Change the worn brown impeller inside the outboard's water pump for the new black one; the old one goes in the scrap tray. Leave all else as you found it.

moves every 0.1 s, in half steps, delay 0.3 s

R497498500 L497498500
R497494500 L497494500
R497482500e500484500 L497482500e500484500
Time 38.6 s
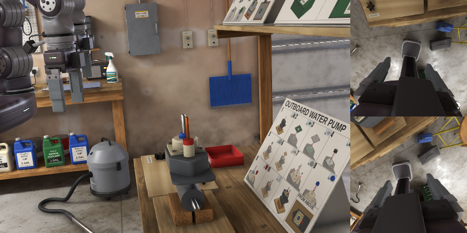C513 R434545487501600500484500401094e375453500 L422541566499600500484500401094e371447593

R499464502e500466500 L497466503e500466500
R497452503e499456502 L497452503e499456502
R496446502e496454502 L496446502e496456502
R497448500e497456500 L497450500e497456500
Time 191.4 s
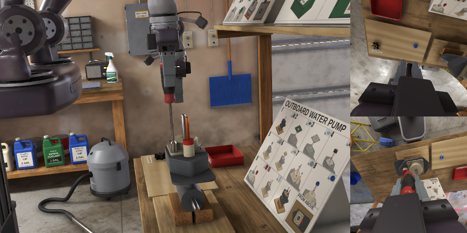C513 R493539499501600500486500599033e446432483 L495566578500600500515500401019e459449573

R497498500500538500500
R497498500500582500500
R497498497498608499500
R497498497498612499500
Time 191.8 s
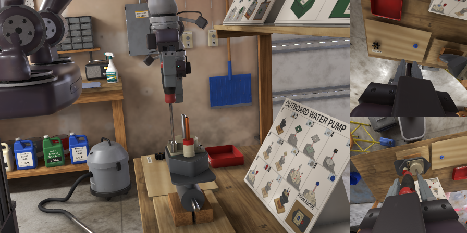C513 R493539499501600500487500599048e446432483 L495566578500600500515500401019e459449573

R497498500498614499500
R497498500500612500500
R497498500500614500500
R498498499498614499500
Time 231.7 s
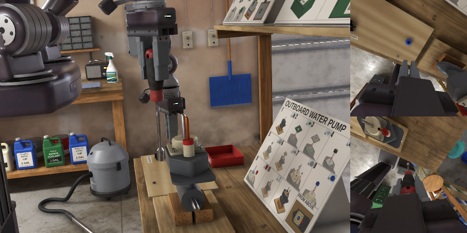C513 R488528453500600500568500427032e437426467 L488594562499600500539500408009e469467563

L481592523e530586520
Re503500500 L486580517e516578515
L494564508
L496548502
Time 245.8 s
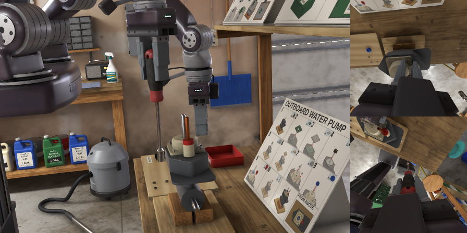C513 R488528453500600500568500427032e437426467 L510572500500600501489501401019e465469528

hold
hold
hold
hold
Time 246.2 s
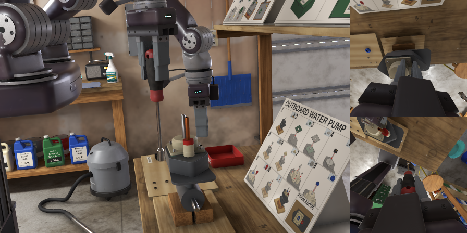C513 R488528453500600500569500427032e437426467 L510572500500600500489500401019e465470528

hold
L499512502
L499524502
L499528502
L499524502
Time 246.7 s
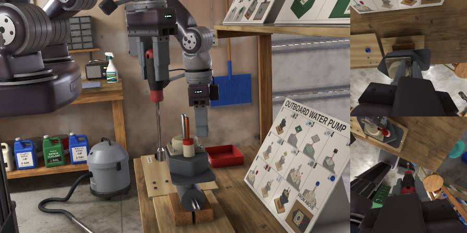C513 R488528453500600500569500427032e437426467 L510573500500600500489500401019e465470528

L499520502
L499512502
hold
L496500502
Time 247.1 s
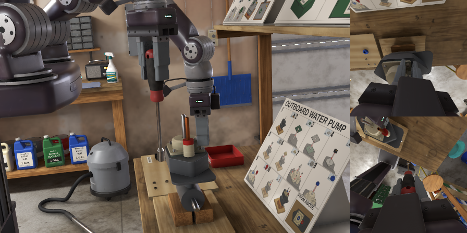C513 R488528453500600500569500427032e437426467 L510579500500600501489500401019e466474527

L496498502498500499481
hold
hold
L499498502500500500500
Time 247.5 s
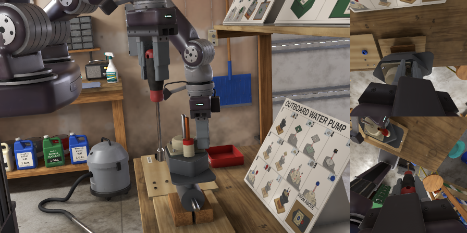C513 R488528453500600500569500427032e437426467 L510580500500600500489500401019e467476527

hold
L499496502
L499494502
L499492502
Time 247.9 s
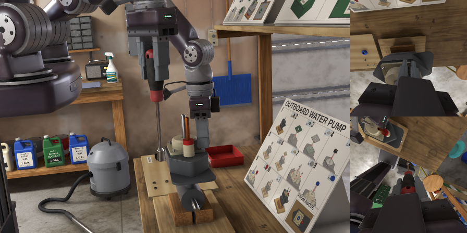C513 R488528453500600500569500427032e437426467 L510580500500600500489500401010e467476527

L499490502
L499488502
hold
hold
L496500502
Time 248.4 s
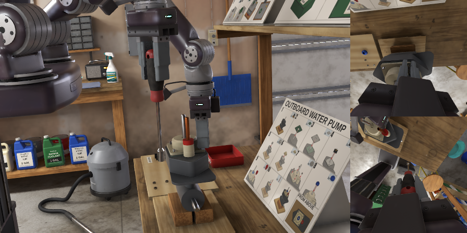C513 R488528453499600500568500427032e437426467 L511580500500600500488500401010e467475527

hold
hold
L495476503
L495458509
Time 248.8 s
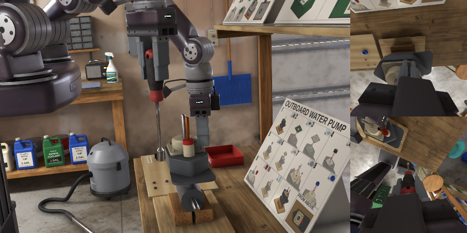C513 R488528453500600500569500427032e437426467 L511579500500600500489500401009e467475527

L495456535
L495470566
L491484591
L485496604
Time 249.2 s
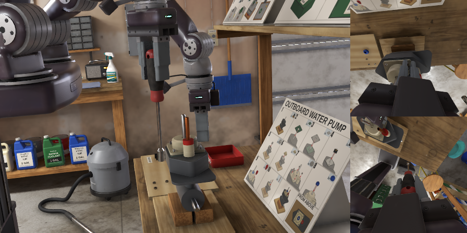C513 R488528453499600500569500427032e437426467 L510575500500600500489500401009e466471528

L472502604
L462504601
L456508598
L452512597
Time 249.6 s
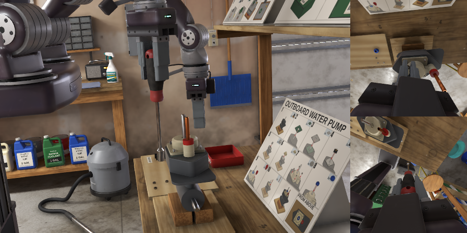C513 R488528453499600500569500427032e437426467 L509571517500600499489499401009e466463537

L452524595
L454540589
L459560573
L462578557
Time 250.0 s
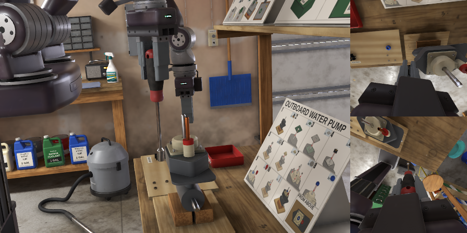C513 R488528453499600500568500427032e437426467 L501573537500600499489499401009e464457548

L467592538
R497498500 L473598524
Re500502500 L477600515e539586503
L478602511
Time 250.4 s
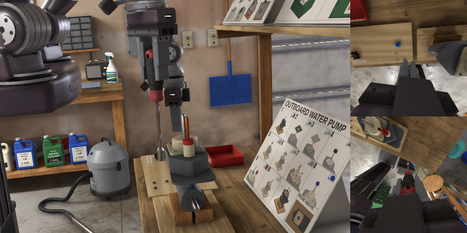C513 R488528453500600500568500427032e437426467 L493585552500600499489499401009e468463557

L480602509
L481594508
L485582506
L490566502
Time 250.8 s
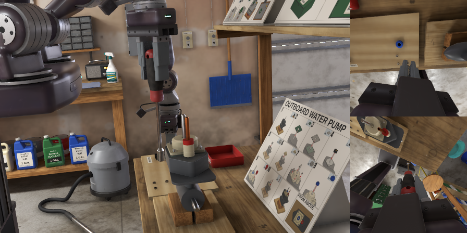C513 R488528453500600500569500427032e436426467 L488606556499600500489500401009e475480558

L494550501
L497538500
L499524502
L497516500
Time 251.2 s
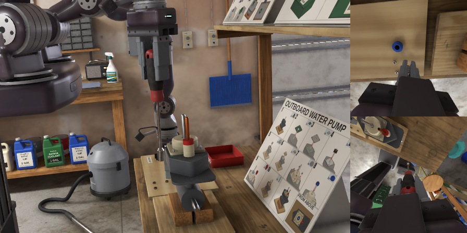C513 R488528453500600500569500427032e436426467 L485624557500600500489500401009e477497558

hold
hold
hold
L499498502500500500510
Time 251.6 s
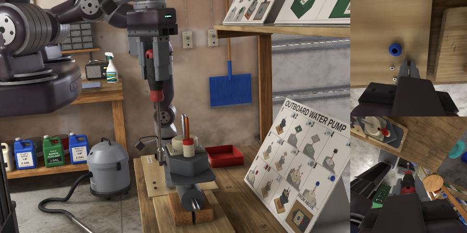C513 R488528453500600500569500427032e436426467 L485630557500600500489500401009e477503558

hold
hold
L497500500
hold
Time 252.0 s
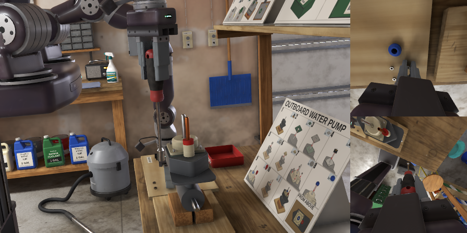C513 R488528453500600500569500427032e437426467 L485630557500600500489500401019e477504558

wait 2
L499474502
L499448502500504500540
L501424498500514500540
L501412496500526500540e478418498
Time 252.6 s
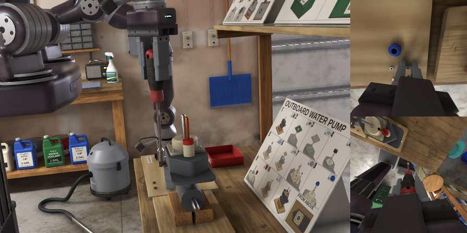C513 R488528453500600500569500427032e437426467 L485630557500600500489500401019e477504558

L503400493500538500532e467408496
L503394490502548501500e470404496
L503390490500552503500
L506392489500552503500
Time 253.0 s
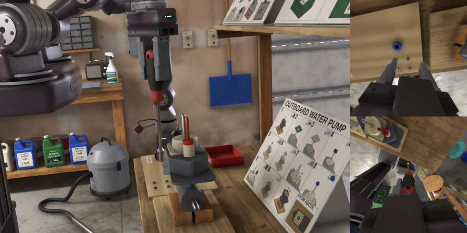C513 R488528453499600500569500427032e436426467 L486614557501600500476500403076e475490558

L508392484500554500500
L509396474500556500500
L512408453500560503500
L519422433500560503500
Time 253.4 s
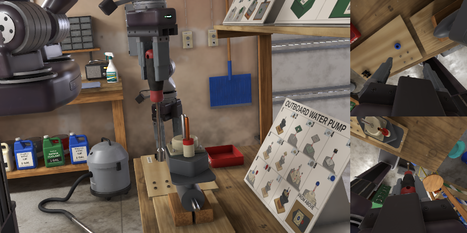C513 R488528453499600500568500427032e437426467 L488591554501600500442500418084e468469557

L522442415502558501500
L524460404500556500500
L523472398499550502500
L520478403499540502500
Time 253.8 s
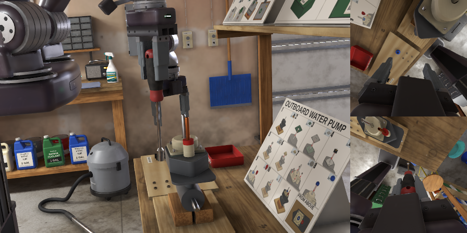C513 R488528453500600500568500427032e437426467 L491573543500600500414500450084e460455552

L517488413498528499500
L512496425498516499500
L509500432
L507504441
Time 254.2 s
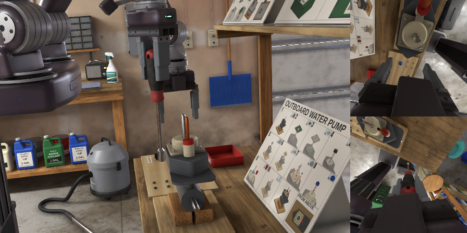C513 R488528453499600500569500427032e437426467 L496568522500600501402500480084e458454541

L504508460
L501510480
L498508496
hold
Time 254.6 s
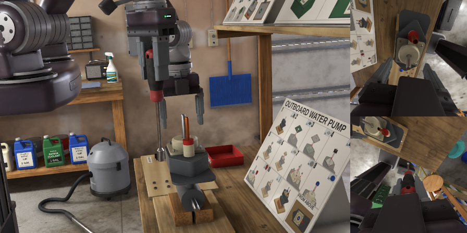C513 R488528453500600500568500427032e437426467 L498569509500600501401500485084e459459533

L497498503
hold
L497500500
L499514502500502500500
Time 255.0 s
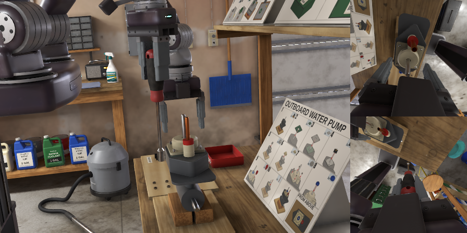C513 R488528453499600500569500427032e437426467 L498570507500600500401500485084e459461531

L499530502
L497536503
L497534503
L497526503
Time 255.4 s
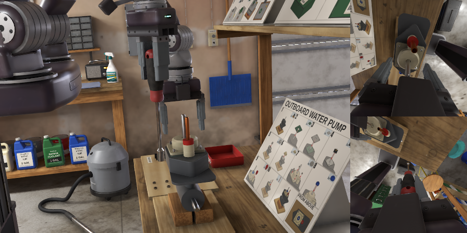C513 R488528453500600500568500427032e437426467 L499572507500600500401500486084e460461531

L497514503
L496506502
hold
hold
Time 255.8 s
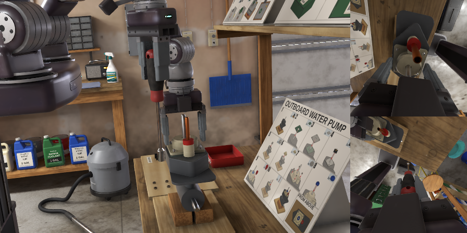C513 R488528453500600500569500427032e437426467 L499579507500600500401500486084e462467530

L499498502500500500460
L499498502500500500460
L497498503498500499460
L497498503498500499490
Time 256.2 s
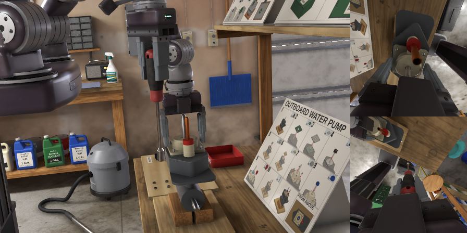C513 R488528453500600500569500427032e437426467 L498580507500600500401500486084e462467530

L497498503500500500490
L499498502500500500490
L497498500
hold
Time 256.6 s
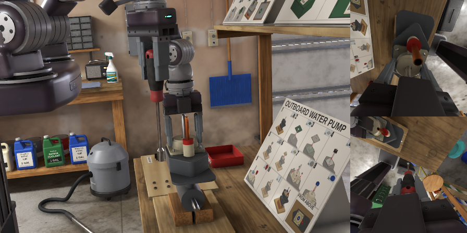C513 R488528453500600500568500427032e437426467 L499579508500600500401500486066e462467530

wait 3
L497476503
L497454503
L499440502
L496436502
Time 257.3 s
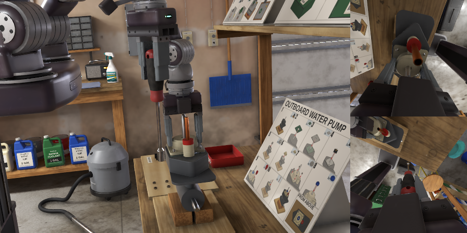C513 R488528453500600500569500427032e437426467 L499580507500600500401500486066e462467530

L497434500
L496436502
L497438503
L497440510
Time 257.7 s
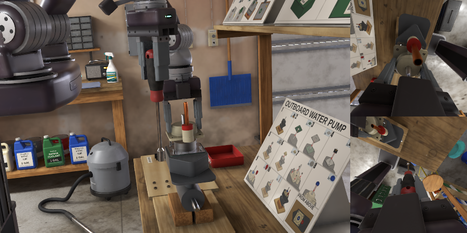C513 R488528453499600500569500427032e437426467 L499569508500600500401500486066e459460532

L488460540
L479484570
L474502592
L471510603
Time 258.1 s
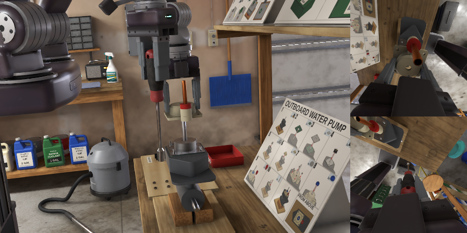C513 R488528453499600500568500427032e437426467 L498556508500600500401500486066e454451535

L470514607
L471516605
L471524603
L472532601
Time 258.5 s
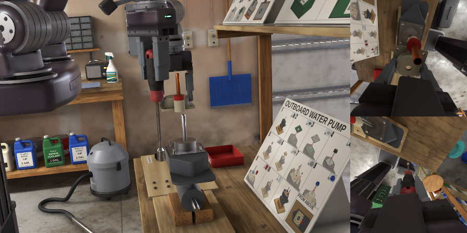C513 R488528453499600500569500427032e437426467 L494555525500600499401500486066e452445544

L472542598
L473550594
L475562588
L476572581
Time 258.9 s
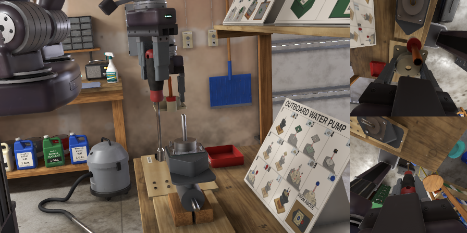C513 R488528453500600500568500427032e437426467 L489560546500600499401500486066e452444555

L479578573
L480582566
L481586565
L482588563
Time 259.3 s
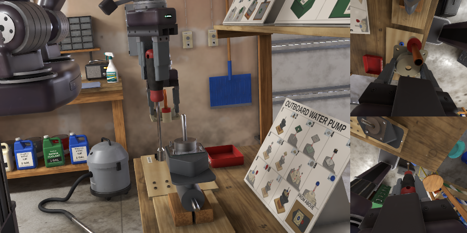C513 R488528453500600500568500427032e437426467 L484573565499600499401499486066e458451566

L482588563
L481588562
Re500502500 L481586562e497586552
Re501502498 L482582557e485584544
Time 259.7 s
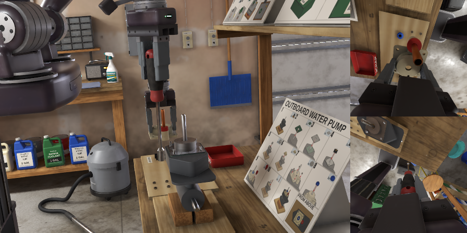C513 R488528453500600500569500427032e437426467 L481591578499600499401499486066e465466576

Re500498500 L485576544e489578535
Re504498498 L489568530e495570522
Re504498498 L494560513e495562509
Re503498500 L495552503e497556500
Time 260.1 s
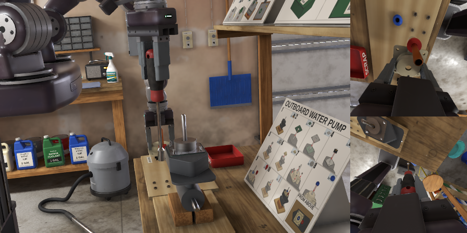C513 R488528454500600500569500427032e437426467 L478610590499600499401499486066e465484587

L497536500e501538498
Re497502500 L498522499501500498500e501524498
L498514499e503516500
Re500500500 L497512500e501514498
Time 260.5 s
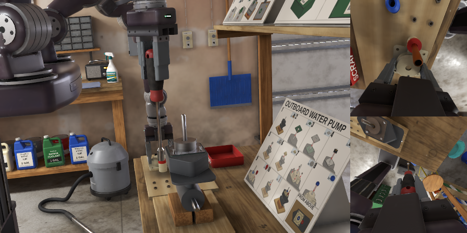C513 R488528454500600500568500427032e437425467 L476623594499600499401499486066e464497590

hold
hold
hold
hold
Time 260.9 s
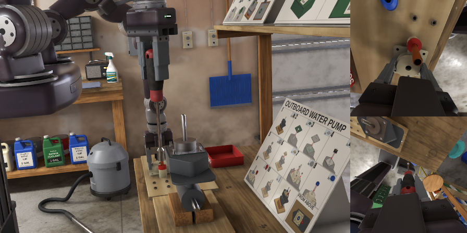C513 R488528454500600500569500427032e437426467 L476627594500600500401500486066e464501590

L498500499500500500518
hold
L497498500
hold
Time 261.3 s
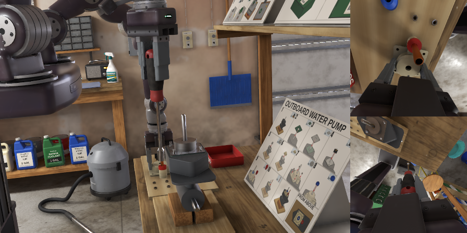C513 R488528454500600500569500427032e437426467 L476627594500600500401500486066e464502590

hold
hold
hold
hold
L498476499
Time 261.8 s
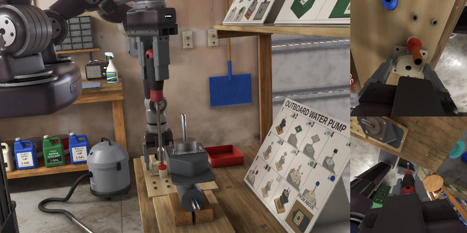C513 R488528454500600500568500427032e437426467 L476627594500600500401500486084e464502590

L498450499
L500432497
L500424490500500500490
L505420468
L512420448
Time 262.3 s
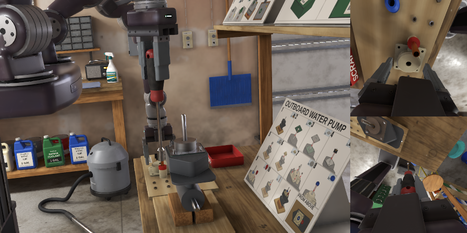C513 R488528454499600500568500427032e437426467 L476621594500600500401500486084e464497590

L516422433
L516424426
L517424421
L517422421
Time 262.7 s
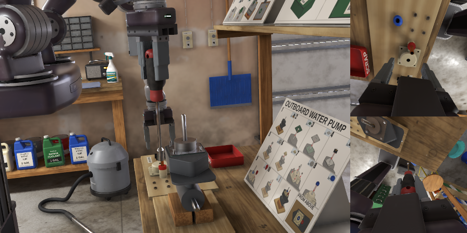C513 R488528454499600500568500427032e437426467 L478604587500600500401500486074e463481584

L517424421
L517428419
L521434414
L523442411
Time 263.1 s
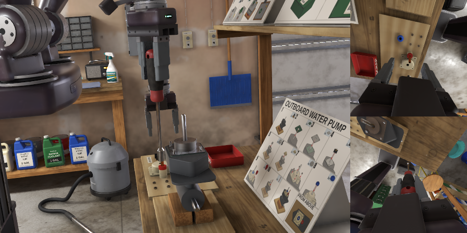C513 R488528453499600500568500427032e437426467 L482589571500600501401500486074e460467571

L524452406
L527462403
L529470397
L528478396
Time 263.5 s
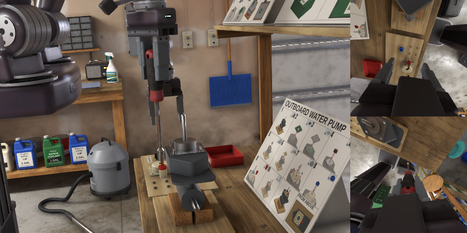C513 R488528453500600500569500427032e437426467 L487576553500600501401500486074e455457559

L527484401
L526488405
L519494413
L513498423
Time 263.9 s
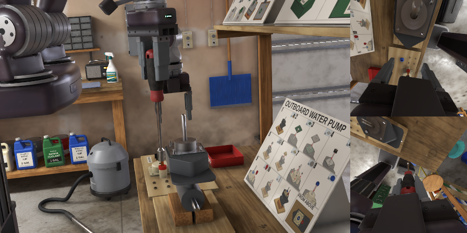C513 R488528453500600500569500427032e437426467 L493570532500600501401500486074e455457548

L510502431
L507504441
L503508461
L501510483
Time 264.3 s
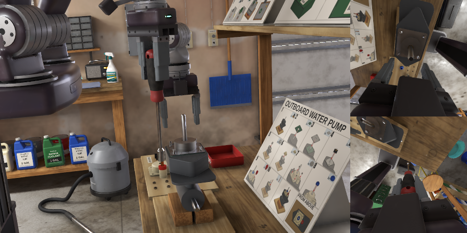C513 R488528453500600500569500427032e437426467 L497570515500600501401500486074e456461538

L498508496
L497502500
hold
hold
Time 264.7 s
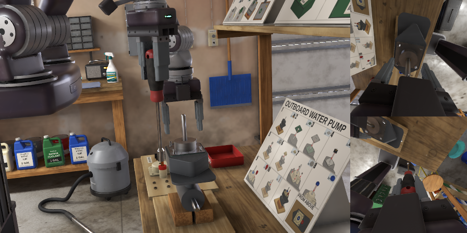C513 R488528453500600500569500427032e437426467 L498572507500600501401500486074e457464533

L499514502
L500528500
L499532502
L499528502
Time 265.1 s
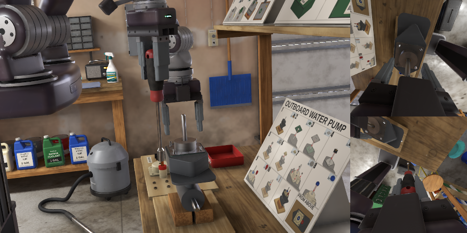C513 R488528453500600500569500427032e437426467 L498572507500600500401500486074e457465533

L496522502
L496514502
hold
hold
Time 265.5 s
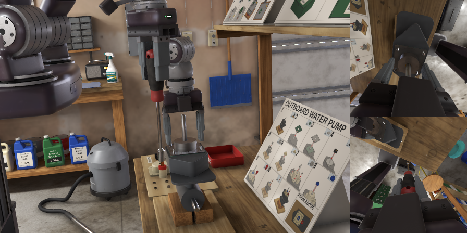C513 R488528453499600500568500427032e437426467 L499579507499600501401500486074e459469531

L499498502
L499500502498500499460
L497500503498500499460
L497498503500500500460
L496498502500500500490
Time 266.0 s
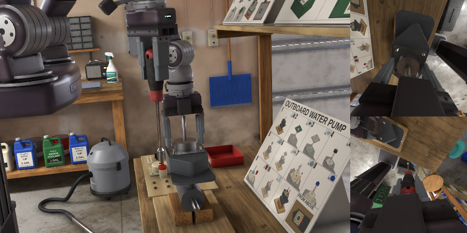C513 R488528453500600500569500427032e437426467 L499580507500600500401500486074e460471531

L497498500500500500490
L496498502500500500490
hold
hold
